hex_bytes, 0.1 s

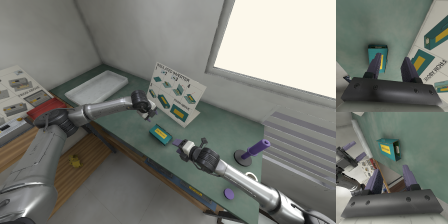R 53 566 240, -63 54 56, 40 84 -36, 50. L -99 531 416, 19 96 22, 65 -29 70, 50. Base. Head 27 50. Camera 655, 0 77 64, 100 0 0

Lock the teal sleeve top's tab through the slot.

done
